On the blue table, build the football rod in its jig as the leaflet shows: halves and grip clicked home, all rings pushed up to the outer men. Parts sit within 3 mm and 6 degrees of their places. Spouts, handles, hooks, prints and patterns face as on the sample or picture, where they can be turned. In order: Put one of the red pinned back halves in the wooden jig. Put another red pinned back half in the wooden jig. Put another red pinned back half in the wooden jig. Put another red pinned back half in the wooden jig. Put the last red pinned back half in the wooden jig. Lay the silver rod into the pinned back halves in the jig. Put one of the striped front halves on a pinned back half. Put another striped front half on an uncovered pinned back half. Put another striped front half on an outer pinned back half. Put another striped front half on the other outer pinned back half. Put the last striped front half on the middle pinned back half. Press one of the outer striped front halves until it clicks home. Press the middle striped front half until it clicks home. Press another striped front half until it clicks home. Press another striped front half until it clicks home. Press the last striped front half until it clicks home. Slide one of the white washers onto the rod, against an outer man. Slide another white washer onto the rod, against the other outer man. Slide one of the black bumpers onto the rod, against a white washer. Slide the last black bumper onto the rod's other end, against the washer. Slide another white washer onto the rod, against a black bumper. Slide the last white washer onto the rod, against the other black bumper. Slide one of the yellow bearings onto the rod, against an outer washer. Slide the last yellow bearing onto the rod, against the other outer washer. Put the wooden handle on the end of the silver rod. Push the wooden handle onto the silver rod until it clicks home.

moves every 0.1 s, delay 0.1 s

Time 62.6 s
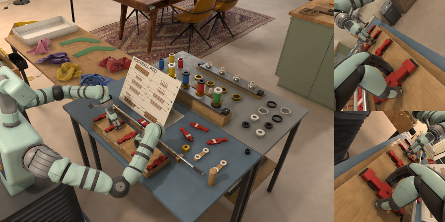C539 R468762495502600501427500569043t513512605i518567605m504567606e451742423 L427762537501600502432499573037t513483604i517435605m503431605e344732575

R499496500 L499497501t500506500
R501487499500501500500 L498488503500499500500t500503500
R505478498500504500500 L497478506500496500500
R512474495500510500500 L494475513500490500500
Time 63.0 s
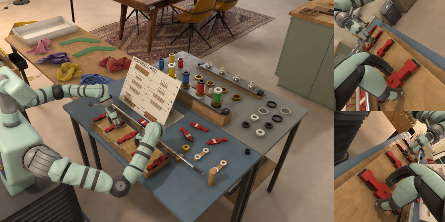C539 R469759495502600501428500570043t513512605i518567605m504567606e451741423 L427759538501600502431499572043t513488604i518433605m503433605e344730576

R519476492500515500500e504489497 L492475521500486500500e488490511
R523481491500518500500 L491480525500483500500
R524486492500519500500 L491487526499482500500
R524490492500519500500 L492491526499482499500
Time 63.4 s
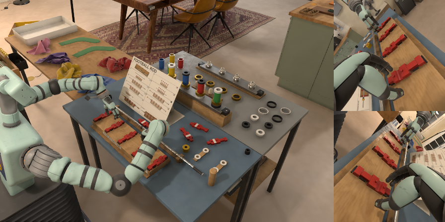C539 R478750491501600501447500585043t513512605i518567605m504567606e453736420 L424750548500600502416499555043t513488604i518433605m503433605e339725581

R522493491500519500500 L491493525500482500500
R522495491500519499500 L491495524500482500500
R522496491500518499500 L492496524500482500500
R522497492500518500500 L492497524500482500500
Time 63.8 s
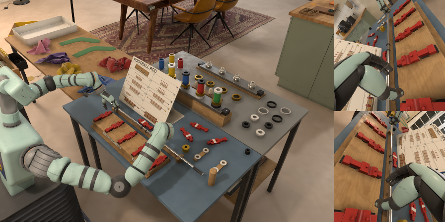C539 R489748488501600500473500596043t513512605i518567605m504567606e453733417 L421748559500600501405500530043t513488604i518433605m503433605e331722585

R522497492500519500500 L492498524500482500500
R521498492500519499500 L491499524500482500500
R521498492500518499500e500502501 L491498524500482500500
R521498492500518500500 L492498523500482500500
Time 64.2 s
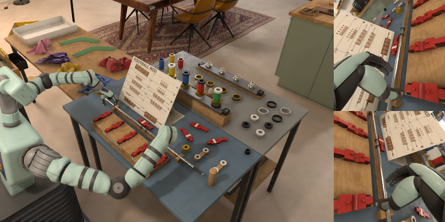C539 R499748484501600500501500600043t513512605i518567605m504567606e453732415 L418748570500600501400500502043t513488604i518433605m503433605e325720588

R521499492500518500500 L492499523500482500500
R520499492500518499500 L492499523501483500500
R519499492500518499500 L492500523501484500500
R519500492500517499500 L492501522500484500500
